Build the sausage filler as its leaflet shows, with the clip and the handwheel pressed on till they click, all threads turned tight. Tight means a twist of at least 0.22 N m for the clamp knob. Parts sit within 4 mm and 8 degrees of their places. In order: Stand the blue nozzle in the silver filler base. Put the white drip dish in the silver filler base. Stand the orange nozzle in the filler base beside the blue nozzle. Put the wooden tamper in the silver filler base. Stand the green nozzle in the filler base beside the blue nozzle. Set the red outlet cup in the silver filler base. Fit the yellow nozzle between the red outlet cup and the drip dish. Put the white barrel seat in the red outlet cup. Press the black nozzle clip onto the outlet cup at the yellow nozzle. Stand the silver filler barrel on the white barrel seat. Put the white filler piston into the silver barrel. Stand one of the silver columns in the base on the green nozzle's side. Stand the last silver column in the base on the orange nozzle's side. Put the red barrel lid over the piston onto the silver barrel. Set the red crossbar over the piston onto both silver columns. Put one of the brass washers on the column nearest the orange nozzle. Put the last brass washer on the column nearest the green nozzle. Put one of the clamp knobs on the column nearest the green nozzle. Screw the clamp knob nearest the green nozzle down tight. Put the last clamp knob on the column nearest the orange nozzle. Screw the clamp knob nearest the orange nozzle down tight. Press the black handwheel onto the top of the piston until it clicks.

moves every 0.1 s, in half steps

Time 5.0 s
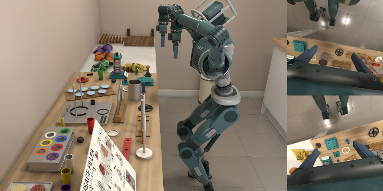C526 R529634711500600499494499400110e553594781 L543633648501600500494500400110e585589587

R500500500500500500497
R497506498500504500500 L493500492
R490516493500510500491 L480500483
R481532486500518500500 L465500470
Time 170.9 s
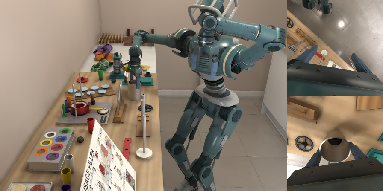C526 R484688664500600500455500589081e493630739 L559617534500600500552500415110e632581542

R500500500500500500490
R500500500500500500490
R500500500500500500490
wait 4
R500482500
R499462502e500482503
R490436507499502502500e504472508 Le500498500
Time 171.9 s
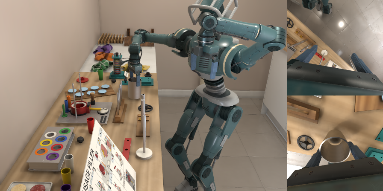C526 R484683665500600500455500589081e493629739 L559616534500600500552500415110e632580541

R480418517500504500500
R464412533500506500500
R451416546500510500500
R443428555500512500500
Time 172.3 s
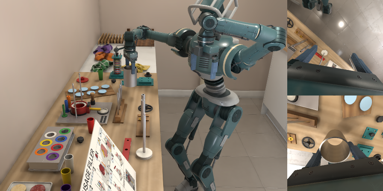C526 R475665672500600499461501592081e495624743 L559617534500600500552500415110e632580542

R439432557500512500500
R435434559502512501500
R432438562502512501500
R432440562502512501500
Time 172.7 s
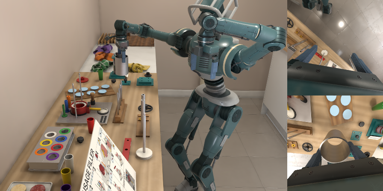C526 R461651686501600500469501595081e498621746 L559617534500600500552500415110e632580542

R434442563500514500500
R431442564499514502500
R432444562500512503500e495472489
R431442561502512501500e498456486
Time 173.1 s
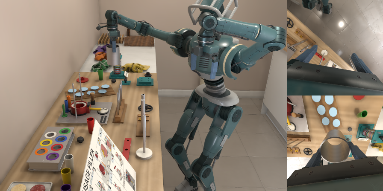C526 R447639699500600499478501598081e497618745 L559617534500600500552500415110e632580542

R431442561502514501500e497444478
R435446559502512501500e496446472
R441450554502512501500e493450465
R457462538502508501500e491464469
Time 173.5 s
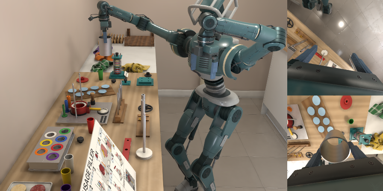C526 R434628712501600499487501599081e496607740 L559617534500600500552500415110e632581542

R473478523502504501500e498478479
R485488511502502501500
R492494504
R497496500
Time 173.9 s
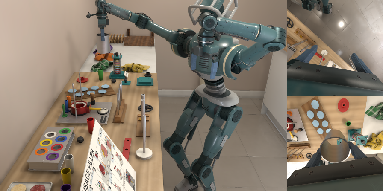C526 R431626714500600500488500599081e495603736 L559617534500600500552500415110e632581542

R499498502
hold
hold
hold
B503501504
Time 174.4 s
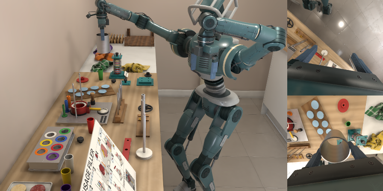C526 R431626714500600500488500599081e495603736 L559617534500600500552500415110e632581542

B510504516
B521508533
B530513548
B538517560
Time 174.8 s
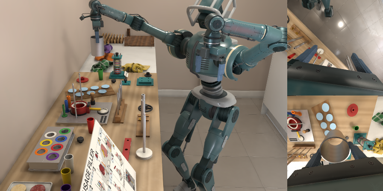C526 R422626693500600499480501598081e484603720 L565616524500600500559500420110e637581538

B542519567
B543520568
B541519566
B536516558
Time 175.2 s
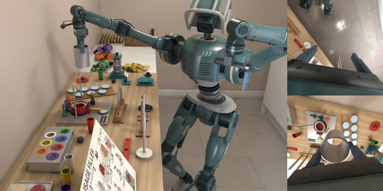C526 R408626639500600500461500592081e464603678 L582617502500600500574500433110e650581531

B528512546
R501498506 B519508531
B508504513
hold
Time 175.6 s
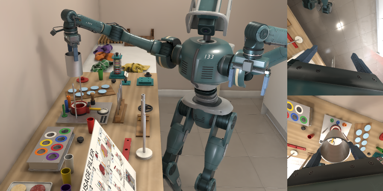C526 R405626611500600500452500588081e457603656 L592617493500600501581501441110e657581528

hold
hold
hold
hold
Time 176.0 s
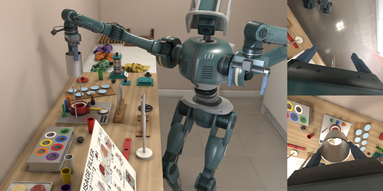C526 R406626613500600500452500588081e457603657 L592617494500600500580500440110e656581528

hold
hold
R500512500
R500528500
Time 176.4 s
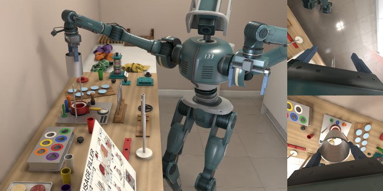C526 R406628613500600500452500588081e457604658 L592617494500600500580500440110e656581528

R502550501
R502568501
R502586501
R502590501
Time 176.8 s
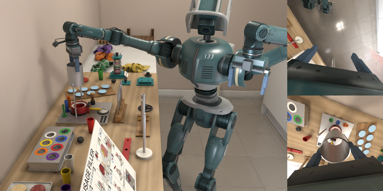C526 R406644613500600500452500588081e456611663 L592617494500600500580500440110e656581528

R503594500
R503592500
R502584501
R502574501
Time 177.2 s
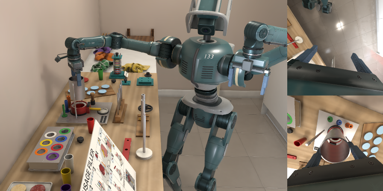C526 R406663613500600500452500588081e456618668 L592617494500600500580500440110e656581528

R500552500
R500534500
R500514500
hold
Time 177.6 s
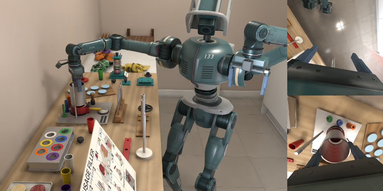C526 R406670613500600500452500588081e456620669 L592617494500600500580500440110e656581528

hold
hold
hold
hold
R502496501
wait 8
R500500500
R499506502
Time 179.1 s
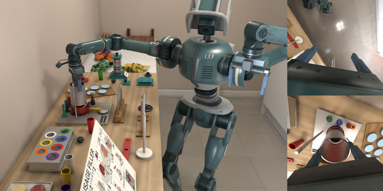C526 R406670613500600500452500588081e456620669 L592617494500600500580500440110e656581528

R499510502
R499510502499502502500
R499508502
R500508503500500500500
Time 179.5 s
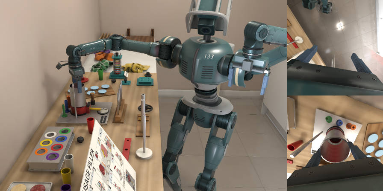C526 R406672613500600499453500588081e456621670 L592617494500600500580500440110e656581528

R502508501
R500508500
R501508498
R501506498
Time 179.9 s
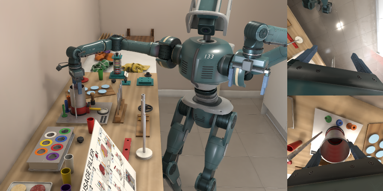C526 R406674614500600500453500588081e456622670 L592617494500600500580500440110e656581528

R500502500
hold
hold
R500500500500500500514
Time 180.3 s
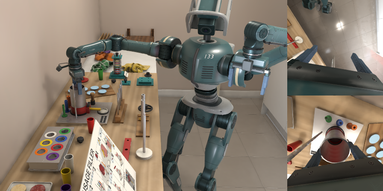C526 R406674613500600500453500588082e456622670 L592617494500600500580500440110e656581528

hold
R500502500
hold
hold
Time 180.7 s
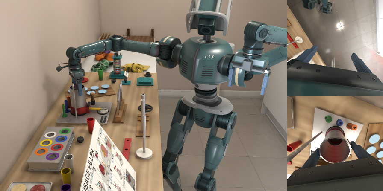C526 R406675613500600500453500588095e456622670 L592617494500600500580500440110e656581528

R500488500
R500472500e501484498
R506450495
R512432487500500500494
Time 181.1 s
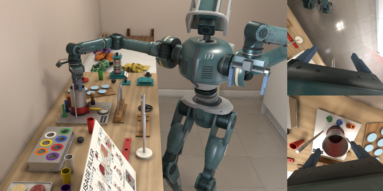C526 R407667613500600499453500588095e456619670 L592617494500600500580500440110e656581528

R530436470
R551454448500500500490
R566472430
R573484424500502500495
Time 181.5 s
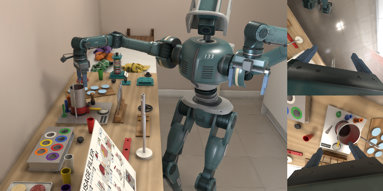C526 R418658601500600499453500588078e456616666 L592617494500600500580500440110e656581528

R575490421
R575492421500500500494
R575490421500500500500e497478450
R575490421500502500494
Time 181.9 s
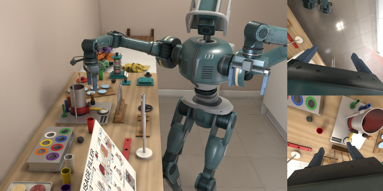C526 R434656584499600500453500588067e454613657 L592617494500600500580500440110e656581528

R575490421
R578492421498500499494
R575492421
R575490421500500500494
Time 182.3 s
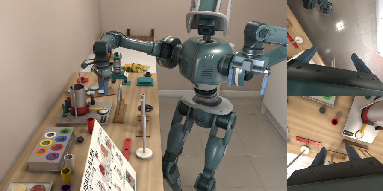C526 R450654567499600500454500589055e455609643 L592617494500600500580500440110e656581528

R575490421e516476425
R578490421500500500494
R575490421
R575490421498500499495
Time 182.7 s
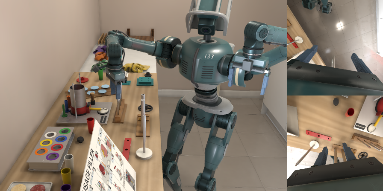C526 R467652550499600500454499589043e459605626 L592617494500600500580500440110e656581528

R574492423
R575492421500502500496
R576492419
R577494422
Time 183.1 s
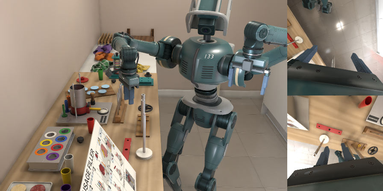C526 R483650533499600500455499589039e468603608 L592617494500600500580500440110e656581528

R573496424
R570498428
R554500443
R533500465
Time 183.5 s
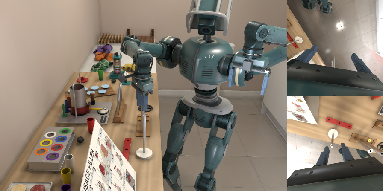C526 R496650519499600501455499589039e481603593 L592617494500600500580500440110e656581528

R516498482
R507500490
R504500495
hold
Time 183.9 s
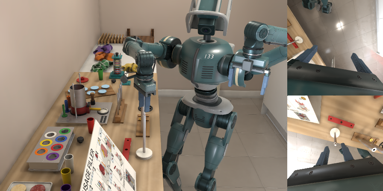C526 R498649517499600500455500589039e484603590 L592617494500600500580500440110e656581528

R500500500
hold
R500500500
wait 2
R502516501500500497500
R503534502
R503550502
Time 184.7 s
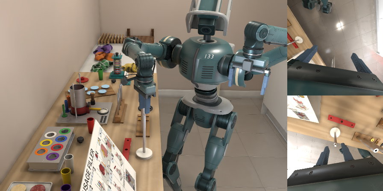C526 R498653517500600500455500589039e483605591 L592617494500600500580500440110e656581528

R502558501
R502560501e492520501
R500554500
R500538500
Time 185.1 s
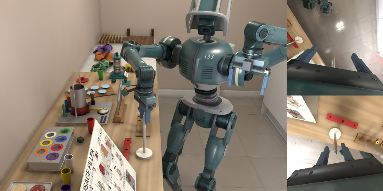C526 R499665517500600500455500589039e481610590 L592617494500600500580500440110e656581528

R500526500
R500512500
hold
hold
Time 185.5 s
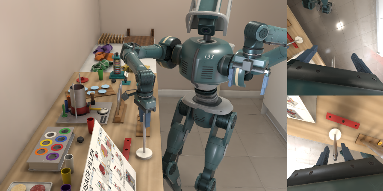C526 R499668517500600500455500589039e480611590 L592617494500600500580500440110e656581528

R500500500501500498461
hold
hold
hold
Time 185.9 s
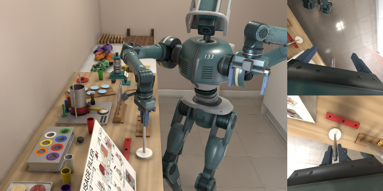C526 R499668517501600500455500589013e481611590 L592617494500600500580500440110e656581528

hold
hold
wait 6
R500484500
R499462502
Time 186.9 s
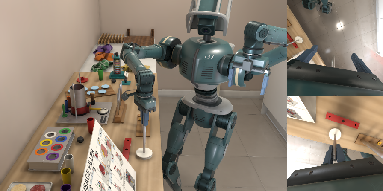C526 R499668517501600501455500589011e481611590 L592617494500600500580500440110e656581528

R490434510
R479414522
R463412537
R451418551497500500500
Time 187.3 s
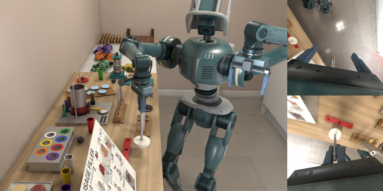C526 R494652522501600500455500589011e478604595 L592617494500600500580500440110e656581528

R442430562
R437438566500500500500
R432444569
R431454571
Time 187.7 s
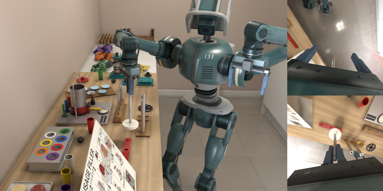C526 R481638536501600500455501589011e470598609 L592617494500600500580500440110e656581528

R428460574
R427462576
R428464574
R428464574e481490570
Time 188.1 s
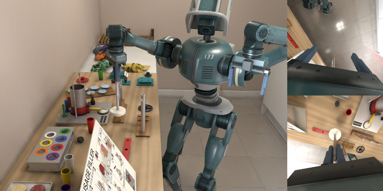C526 R465630552501600500455501589011e463597624 L592617494500600500580500440110e656581528

R430464575500498503500e489480569
R430464575e494480565
R428464574e498482560
R428464574e503480557
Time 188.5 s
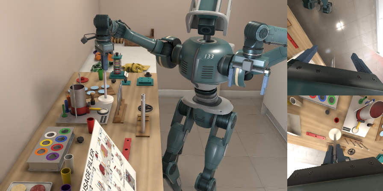C526 R450623568500600500454500589011e461593638 L592617494500600500580500440110e656581528

R427464576e505482551
R427464576500498500500e507484545
R428464574e507486535
R430464572e506490526
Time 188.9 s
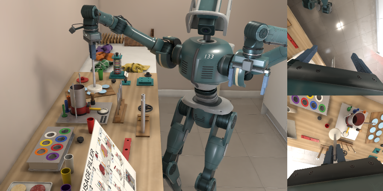C526 R434615585500600500453501588011e462590648 L592617494500600500580500440110e656581528

R428464574e503494520
R430466572e506490512
R435474569e508486506
R445484559e509488501
